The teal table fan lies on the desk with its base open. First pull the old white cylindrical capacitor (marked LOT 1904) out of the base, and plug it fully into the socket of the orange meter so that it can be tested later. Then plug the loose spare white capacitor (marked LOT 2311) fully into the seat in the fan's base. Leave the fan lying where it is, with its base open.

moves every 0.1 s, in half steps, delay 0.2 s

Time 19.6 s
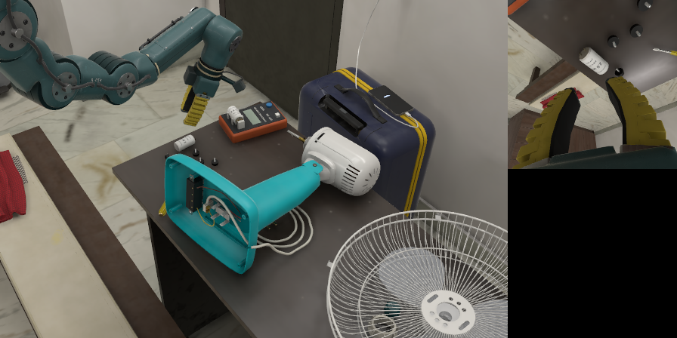C544 R457737545460591486532500405038e427675501

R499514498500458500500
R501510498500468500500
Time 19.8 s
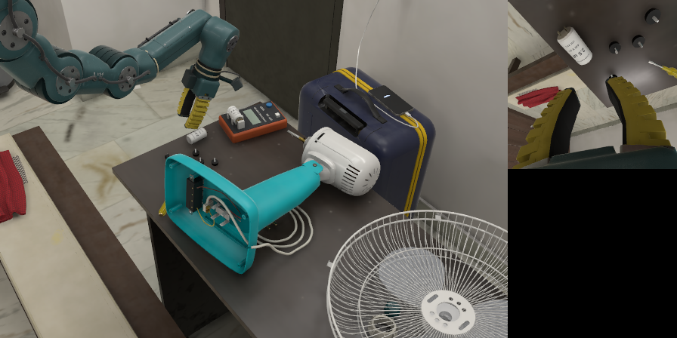C544 R456739544463590479550500414038e427674503

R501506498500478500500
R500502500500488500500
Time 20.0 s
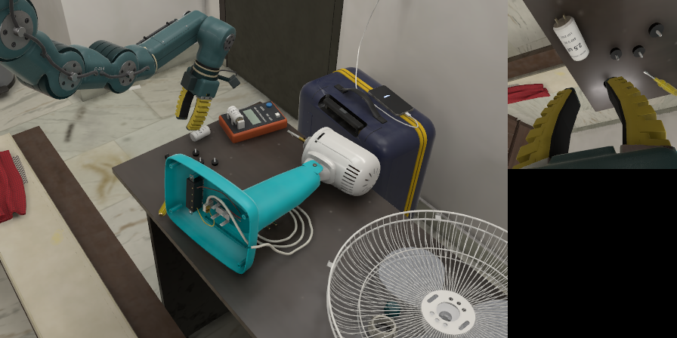C544 R456741544466590473562500422038e426673505

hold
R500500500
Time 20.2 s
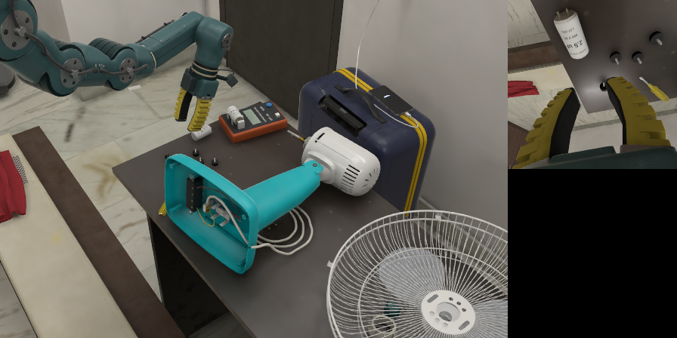C544 R457741544468590471568500426038e426673506

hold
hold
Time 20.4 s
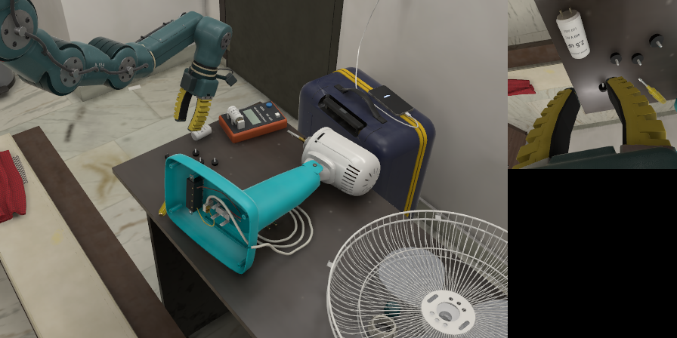C544 R456741544468590471568500427038e426673506

R502500501505502495500
R503496503514504487500
R508482510522504481500
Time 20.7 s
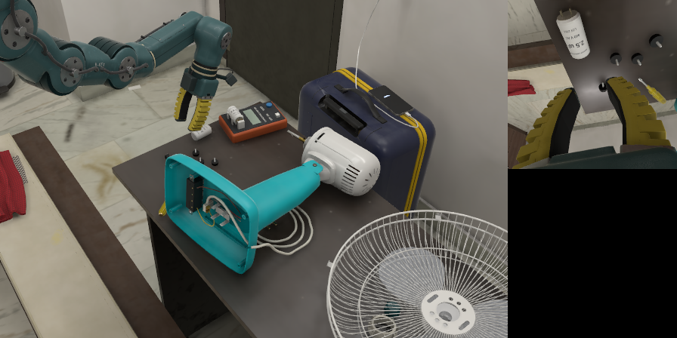C544 R457741544469590471568500427038e426674505

R515464521527504478500
R525438530527504476500
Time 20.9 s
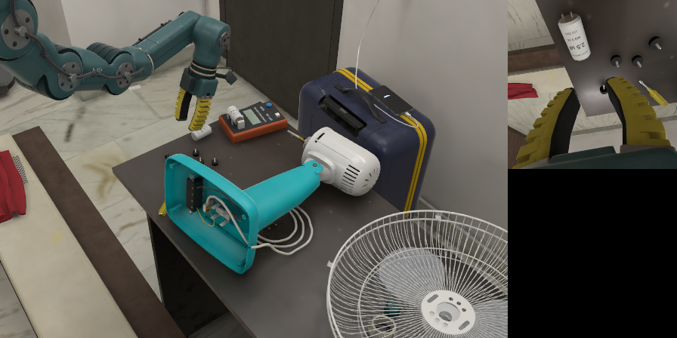C544 R457740544474594478567501426038e422678500

R528426533522504479500
R522438527499502496500
